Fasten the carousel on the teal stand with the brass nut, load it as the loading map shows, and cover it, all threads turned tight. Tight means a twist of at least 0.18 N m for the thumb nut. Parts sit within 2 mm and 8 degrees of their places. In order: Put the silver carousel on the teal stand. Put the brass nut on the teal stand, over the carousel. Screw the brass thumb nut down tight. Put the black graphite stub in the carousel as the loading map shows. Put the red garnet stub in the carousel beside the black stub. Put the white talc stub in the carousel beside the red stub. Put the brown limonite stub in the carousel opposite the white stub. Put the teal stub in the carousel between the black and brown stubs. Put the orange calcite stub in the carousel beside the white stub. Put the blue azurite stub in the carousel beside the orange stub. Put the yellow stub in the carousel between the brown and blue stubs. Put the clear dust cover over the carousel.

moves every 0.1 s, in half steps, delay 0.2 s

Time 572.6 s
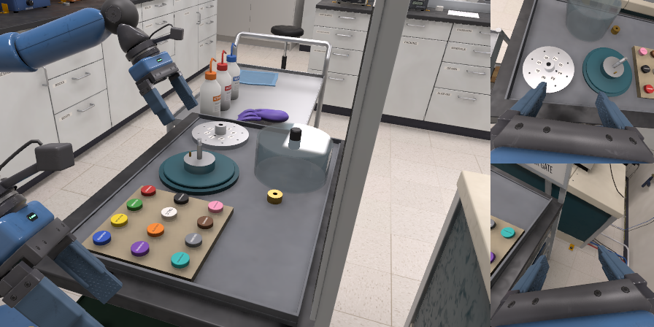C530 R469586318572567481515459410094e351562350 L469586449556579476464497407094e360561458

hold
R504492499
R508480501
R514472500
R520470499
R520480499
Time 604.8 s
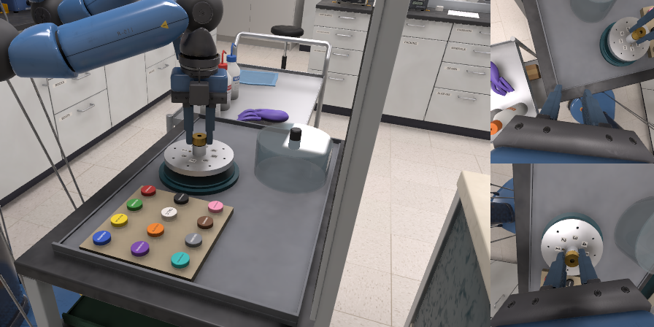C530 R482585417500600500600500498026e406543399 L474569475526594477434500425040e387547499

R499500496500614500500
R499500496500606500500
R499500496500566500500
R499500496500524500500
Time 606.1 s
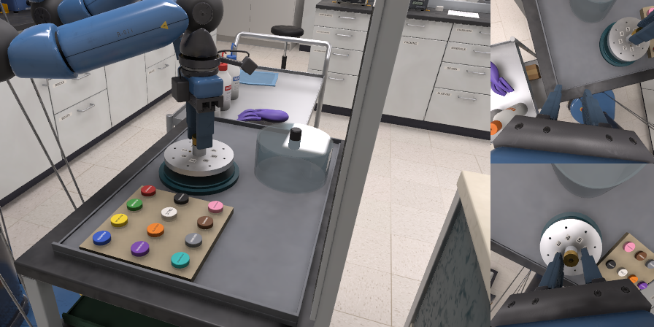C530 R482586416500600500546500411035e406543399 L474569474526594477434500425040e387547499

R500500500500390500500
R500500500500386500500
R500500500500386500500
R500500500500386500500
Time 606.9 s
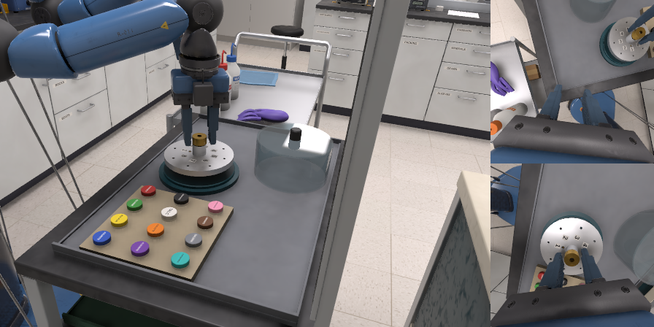C530 R482586416500600500594500534035e406543399 L474569475526594477434500425040e387547499

R498500500500386500500
R500500500500386500500
R500500500500386500500
R500500500500386500500
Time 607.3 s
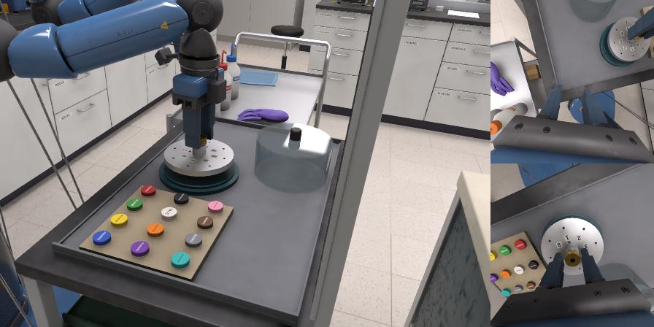C530 R482586416500600500535500594035e406543399 L474569475526594477434500425040e387547499

R500498500500384500500
R500498500500386500500
R500500500500386498500
R500500500500386498500
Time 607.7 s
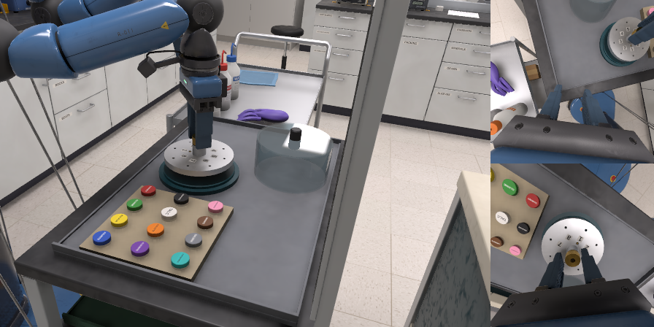C530 R482586416500600500451500587035e406542399 L474569475526594477434500425040e387547499

R498500500500386500500
R500498500498386500500
R500500500500386500500
R500500500500384500500
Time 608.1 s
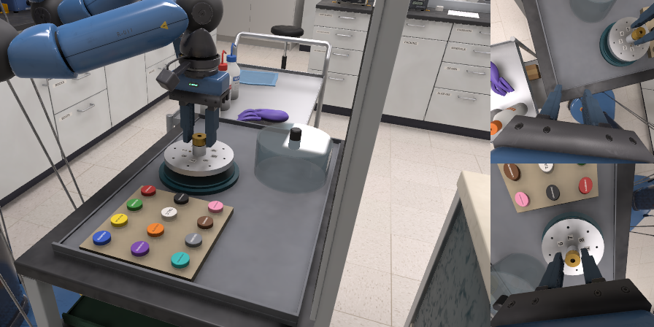C530 R482586416500600500402500519035e406543399 L474569475526594477434500425040e387547499

R500500498500386500500
R500498500500394500482
R500498500500434500500
R500500500500476500500
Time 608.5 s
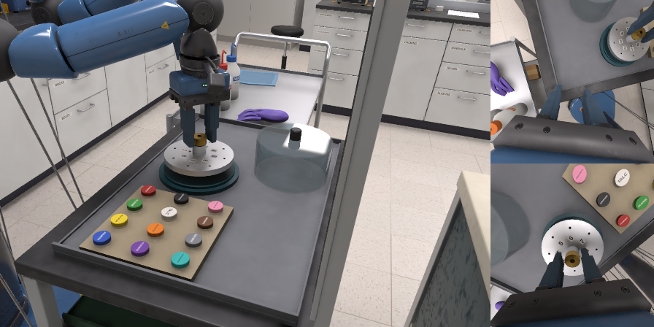C530 R482586416500600500422500438035e406542399 L474569475526594477434500425040e387547499

hold
hold
hold
R498498500500508500500
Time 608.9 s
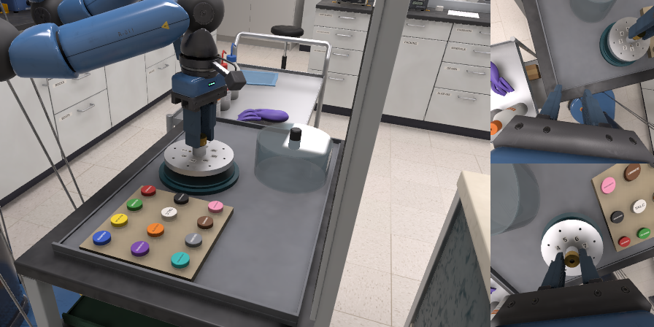C530 R482586416500600500444500417027e406542399 L474569475526594477434500425040e387547499

R498498500500548500500
R498500500500592500500
R498500500500612500500
R500500500500614500500
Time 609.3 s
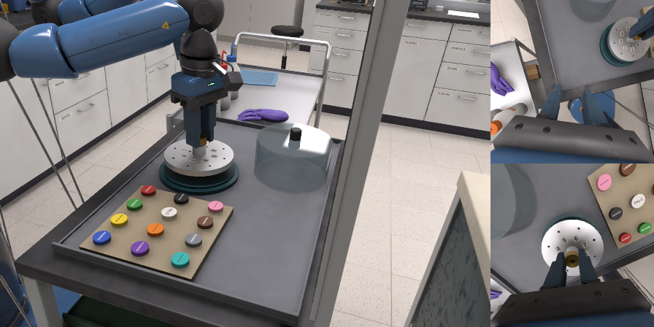C530 R482586416500600500432500427026e406543399 L474569475526594477434500425040e387547499

R500500500500614500500
R500500500500614500500
R500500500500614500500
R502500500500614500500
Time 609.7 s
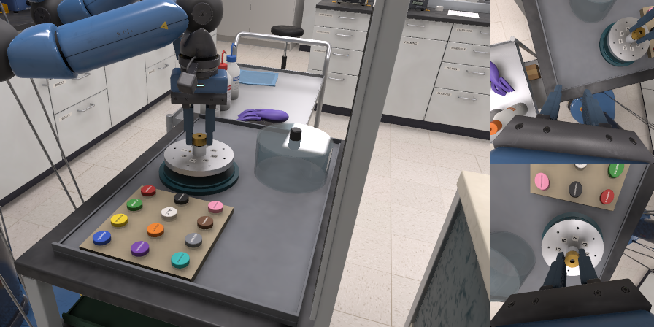C530 R482586416500600500400500503026e406543399 L474569475526594477434500425040e387547499

R502500500500614500500
R502500500500614500500
R502500500500616500500
R502500500500616500500
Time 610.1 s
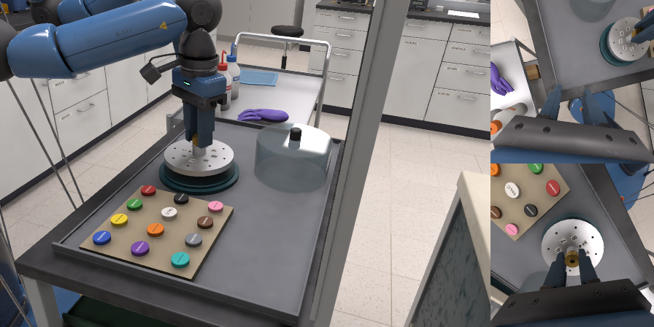C530 R482586416500600500437500578026e405543399 L474569475526594477434500425040e387547499

R504500499500614500500
R504500497500614500500
R504500497500614500500
R504500497500616500500
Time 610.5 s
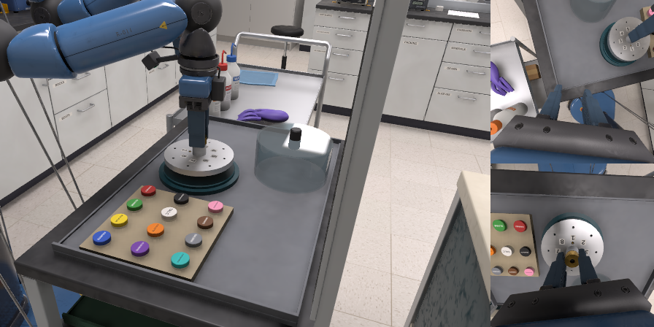C530 R482586416500600500519500598026e405543399 L474569475526594477434500425040e387547499

R504500497500616500500
R501500496500614500500
R501500496500614500500
R501500496500614500500
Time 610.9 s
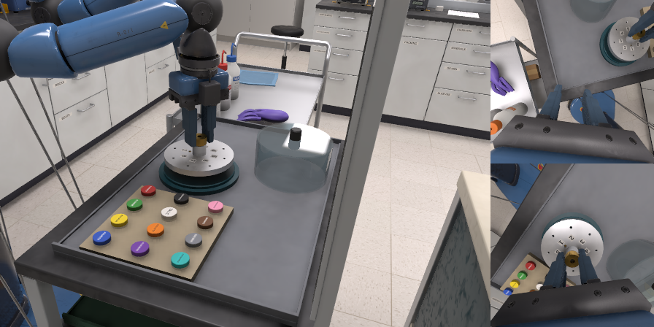C530 R482586417500600500587500549026e406543399 L474569475526594477434500425040e387547499

R501500496500614500500
R499500496500616500500
R499500496500616500500
R499500496500606500500
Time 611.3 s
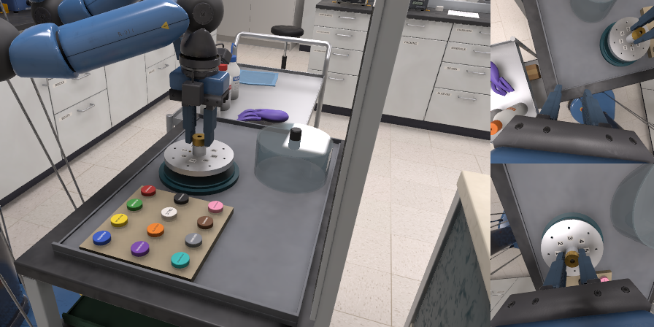C530 R482586417500600500594500466026e406542399 L474569475526594477434500425040e387547499

R499500496500566500500
R497500496500524500500
hold
hold
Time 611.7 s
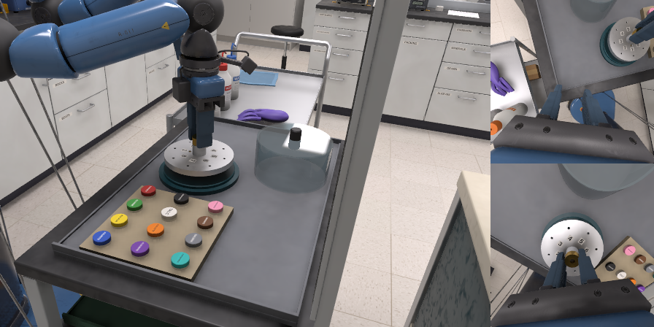C530 R482586417500600500549500413026e406542399 L474569475526594477434500425040e387547499

R497500496500500500510
R497500496500500500509
hold
hold
hold
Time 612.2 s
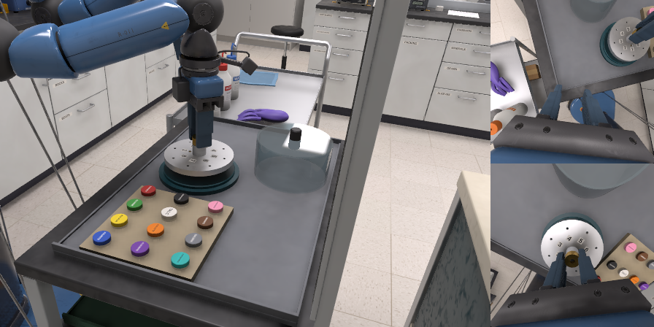C530 R482586417500600500546500411026e406543399 L474569475526594477434500425040e387547499

R500498500500498500500
R500498500500490500500
R500500500500452500500
R500500500500410500500
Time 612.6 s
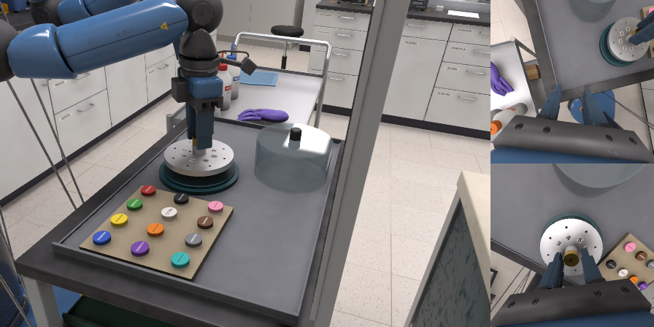C530 R482586416500600500548500412035e406543399 L474569474526594477434500425040e387547499

R500500500500390500500
R500500500500386500500
R500500500500384500500
R500498500500386500500
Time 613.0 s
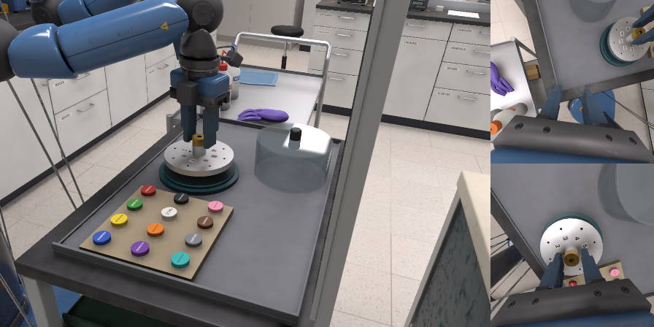C530 R482586416500600500592500460035e406543399 L474569475526594477434500425040e387547499

R500498500500386500500
R500500500500386500500
R498500500500386500500
R498500500500386500500
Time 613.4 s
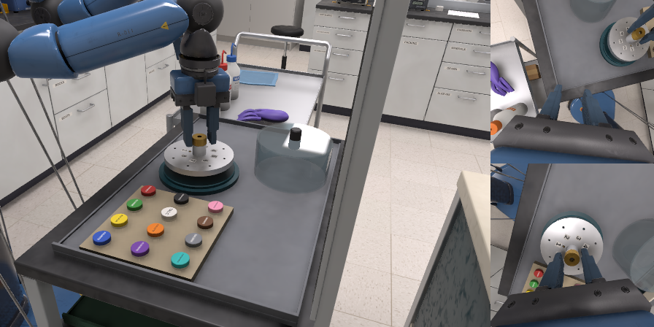C530 R482586416500600500590500544035e406543399 L474569475526594477434500425040e387547499

R500500500500386500500
R500500500500386500500
R500498500500386500500
R500498500500384500500
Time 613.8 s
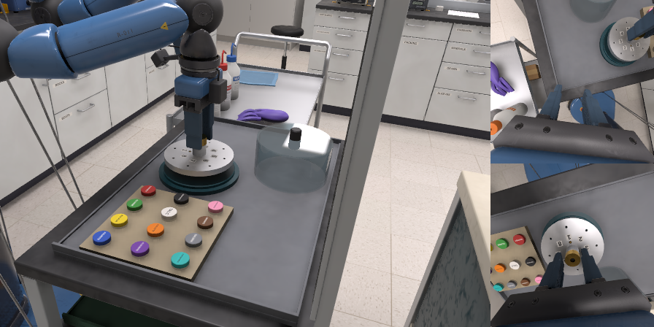C530 R482586416500600500525500597035e406543399 L474569475526594477434500425040e387547499

R500500500500384500500
R500500500500386500500
R500500500500386500500
R500500500500386500500
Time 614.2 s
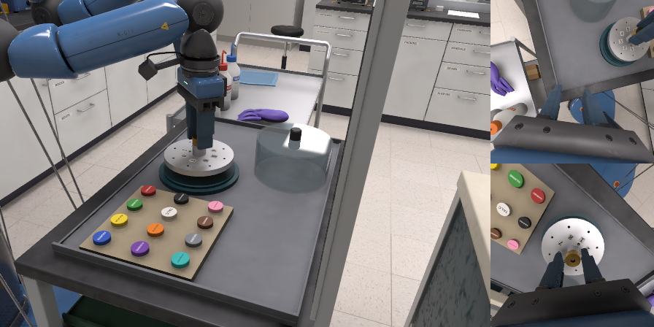C530 R482586416500600500442500581035e406543399 L474569475526594477434500425040e387547499

R500500500500386500500
R500498500500386498500
R498498500500386498500
R498500500500386500500
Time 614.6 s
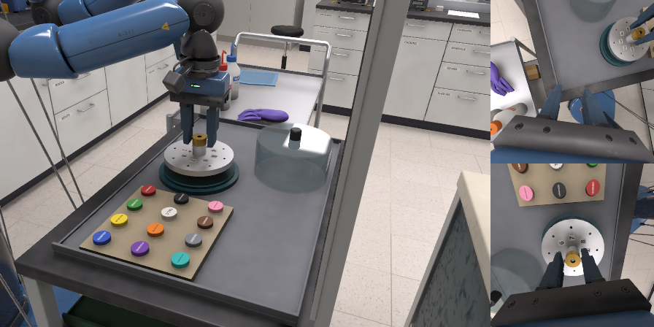C530 R482586416500600500400500509035e406542399 L474569475526594477434500425040e387547499

R500500500500386500500
R500500500500394500482
R500500500500434500500
R500498500500476500500
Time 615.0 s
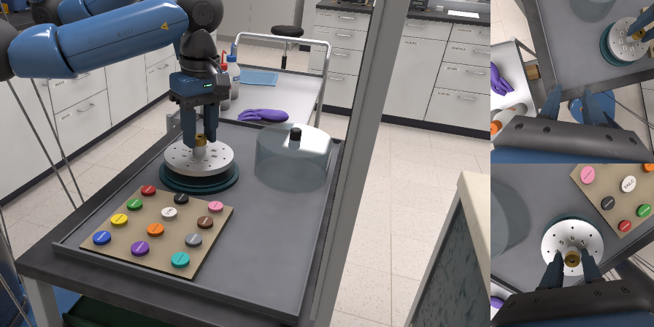C530 R482586416500600500428500430035e406543399 L474569475526594477434500425040e387547499

hold
hold
hold
R498500500500508500500
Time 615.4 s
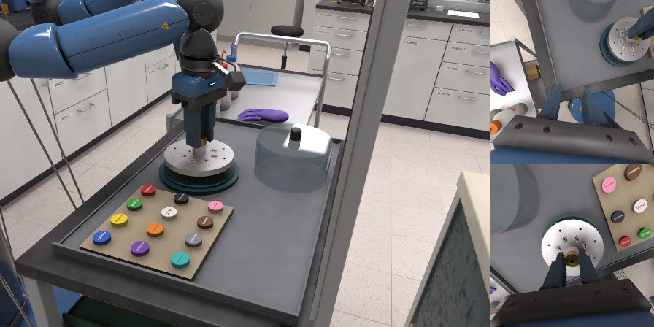C530 R482586416500600500443500418026e406543399 L474569475526594477434500425040e387547499

R498500500500548500500
R498500500500592500500
R500500500500610500500
R500500500500612500500
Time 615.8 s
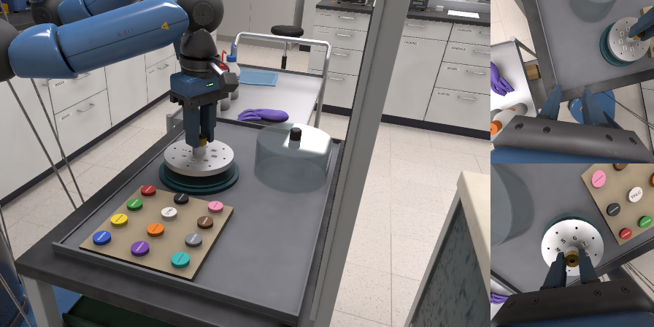C530 R482586416500600500425500434026e406543399 L474569475526594477434500425040e387547499

R500500500500614500500
R500500500500616500500
R500500500500616500500
R500500500500614500500
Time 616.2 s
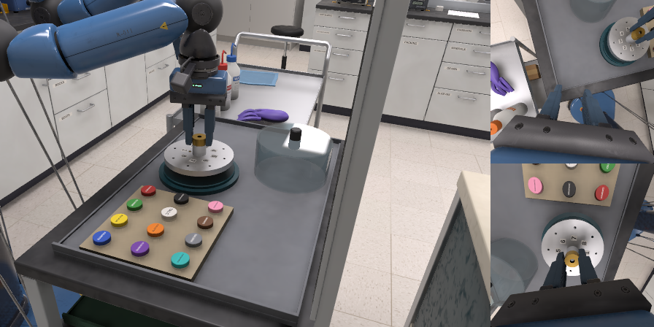C530 R482586416500600500401500514026e406543399 L474569475526594477434500425040e387547499

R502500500500614500500
R502500500500614500500
R502500500500614500500
R502500500500616500500
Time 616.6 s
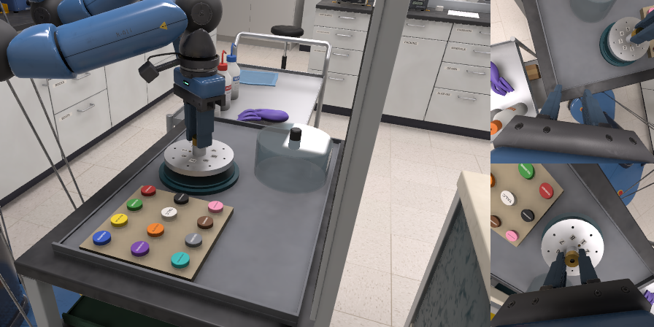C530 R482586416500600500446500584026e405543399 L474569475526594477434500425040e387547499

R502500498500616500500
R502500498500614500500
R502500498500614500500
R502500498500614500500
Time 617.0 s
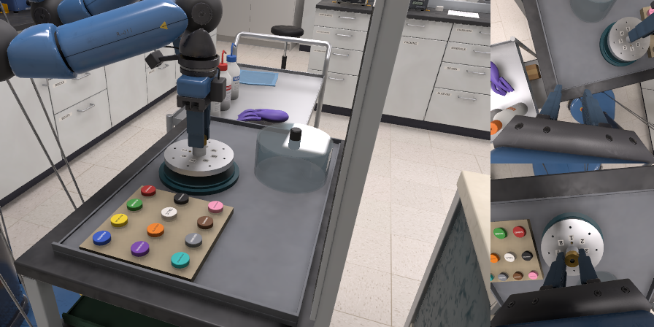C530 R482586416500600500530500595026e405543399 L474569475526594477434500425040e387547499

R502500498500614500500
R502500498500616500500
R501500496500616500500
R501500496500614500500
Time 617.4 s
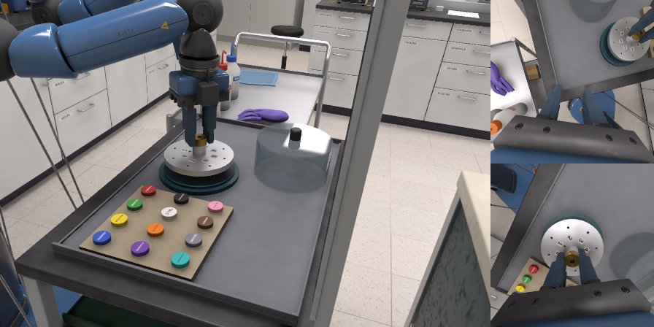C530 R482586417500600500592500540026e406543399 L474569475526594477434500425040e387547499

R501500496500614500500
R499500496500614500500
R500500498500616500500
R502500498500608500500
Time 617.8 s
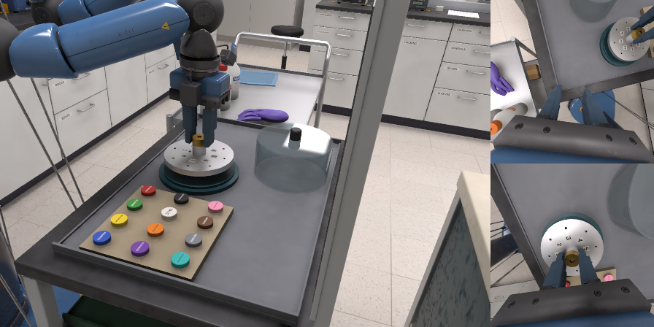C530 R482586416500600500590500456026e406542399 L474569475526594477434500425040e387547499

R502500500500570500500
hold
R502500498500506500500
hold
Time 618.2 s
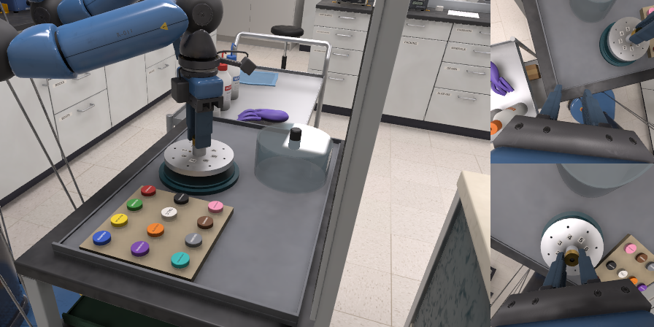C530 R482586416500600500549500413026e406543399 L474569475526594477434500425040e387547499

R502500498500500500510
R502500498500500500509
hold
hold
hold
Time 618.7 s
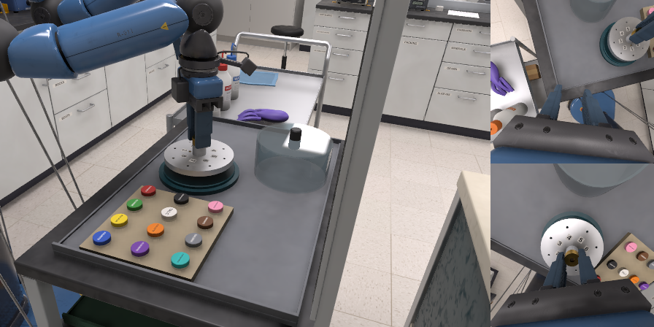C530 R482586416500600500547500412026e406543399 L474569475526594477434500425040e387547499

hold
R498498502
R498484502
R499470496500498498500
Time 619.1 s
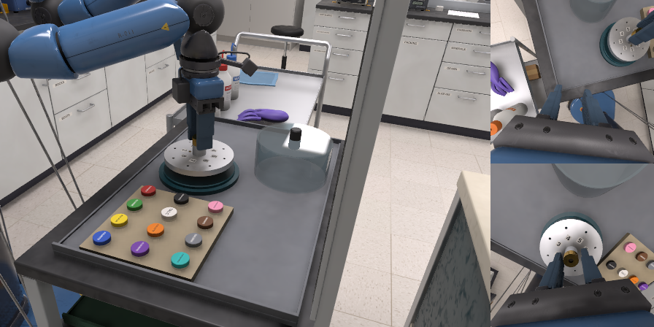C530 R482586416500600500547501412035e406543399 L474569474526594477434500425040e387547499

R496470474505494491500
R493476451510488484500
R489490429515480476500
R487504415518476471500
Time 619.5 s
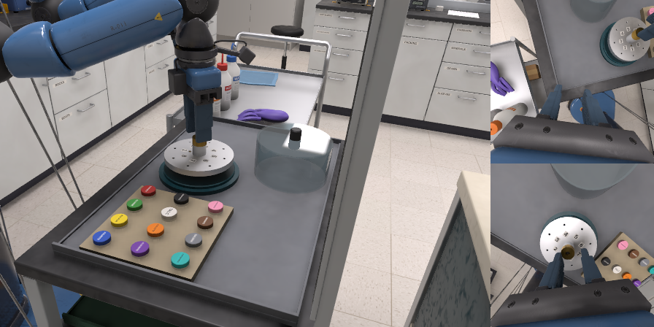C530 R482581413504600503550500413035e405543398 L474569475526594477434500425040e387547499

R485524415520478473500
R487540427519482477500
R492550449514486484500
R495550468506492489500
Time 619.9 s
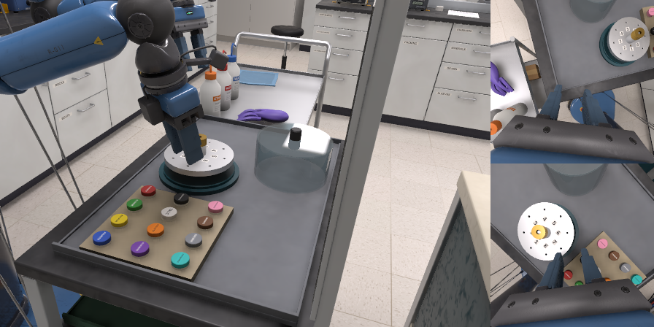C530 R479583395522596519563501422035e391546391 L474569474526594477434500425040e387547499

R498536484503496493500
R499520492502498498500
hold
hold
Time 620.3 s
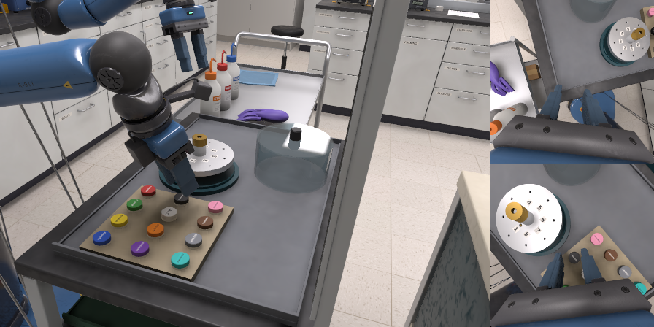C530 R478592389528593526568500426035e384547391 L474569475526594477434500425040e387547499

hold
R500510500
R502520500
R500522500
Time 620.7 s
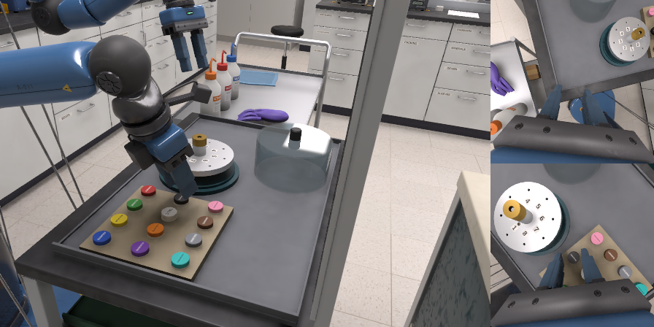C530 R478593388528593526568500426035e384547391 L474569475526594477434500425040e387547499

R500518500498502500482
R498512500
R500504500500500500500
hold
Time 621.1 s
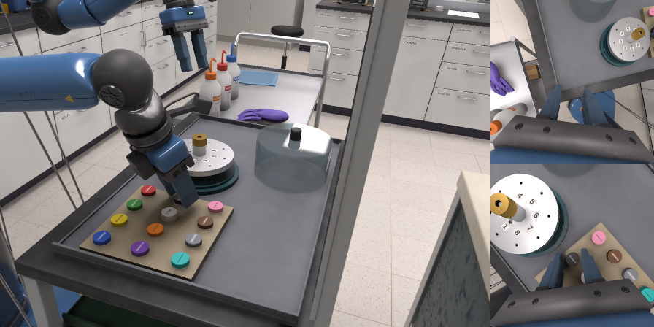C530 R478598388527593525567500426035e384547391 L474569475526594477434500425040e387547499

R500500500
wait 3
R500500500500500500504
hold
hold
R500484500
R500466502
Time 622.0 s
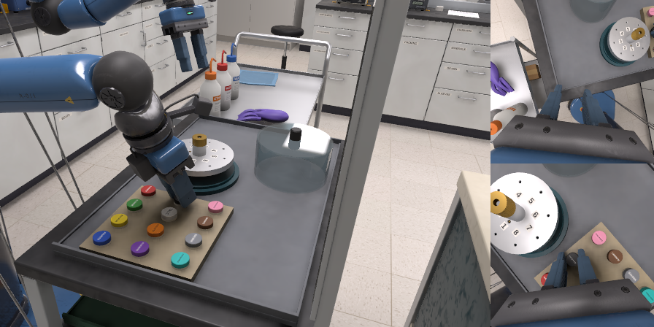C530 R478598388528593525567500426024e384547391 L474569475526594477434500425040e387547499

R508446511500496500500
R516434524500492500500
R529446544500486500500
R540470563500480500500
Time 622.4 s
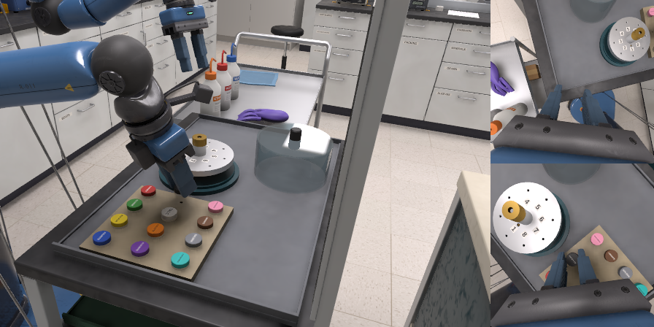C530 R478593389528593525567500426024e385547391 L474569475526594477434500425040e387547499

R550486575500474500500
R552496577500474500500
R544504566500478500500
R532508550502484500500
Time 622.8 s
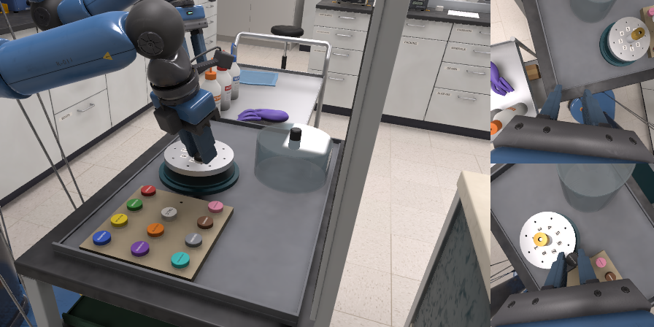C530 R485583400524593528576500435024e395546391 L474569475526594477434500425040e387547499

R516510528502490500500
R506508513
R503506504
R500506500
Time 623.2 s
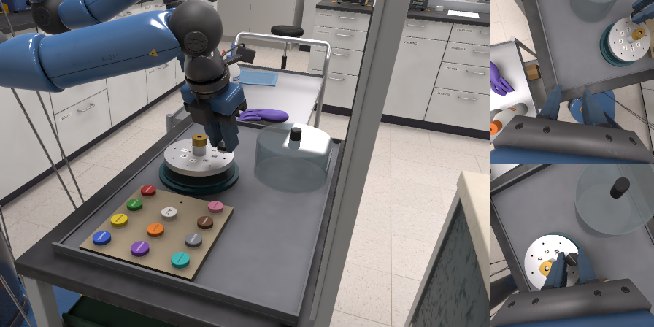C530 R494585413519593532585500448024e404543393 L474569475526594477434500425040e387547499

hold
hold
hold
hold
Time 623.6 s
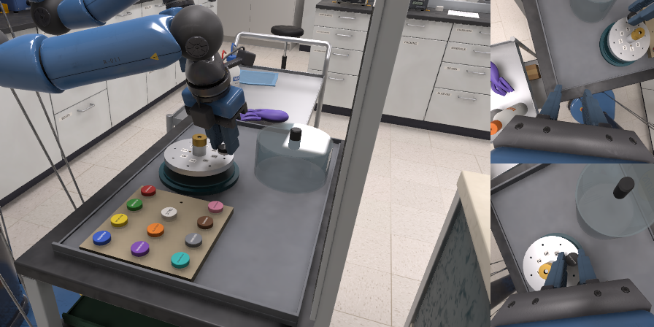C530 R495586414519593532585500448024e404543393 L474569475526594477434500425040e387547499

hold
R500502500
R502508500
R502510500
R500510500
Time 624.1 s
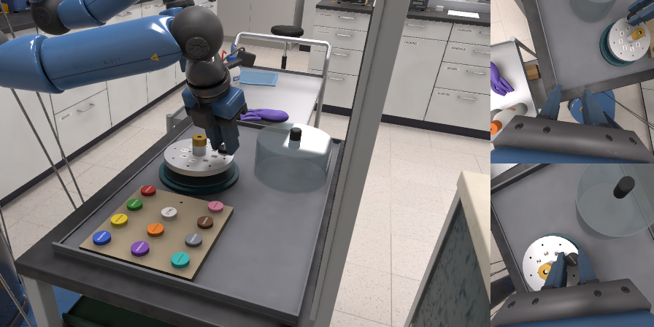C530 R495587414519593532585500448024e404543393 L474569475526594477434500425040e387547499

R498510500
R500512500
R500512500
hold
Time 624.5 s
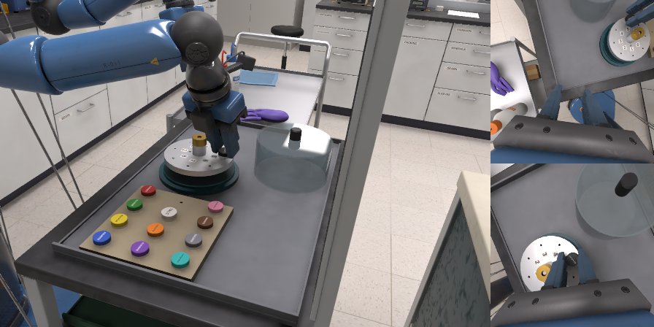C530 R495589414519593532585500448024e404543393 L474569475526594477434500425040e387547499

hold
hold
R500500500500500500510
R500500500500500500507
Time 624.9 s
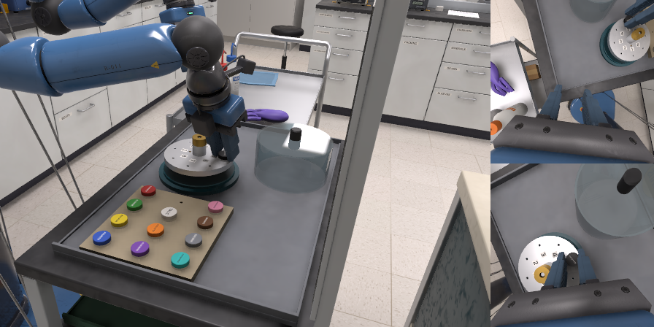C530 R495590414519593532585500448024e404543393 L474569475526594477434500425040e387547499

hold
hold
hold
hold
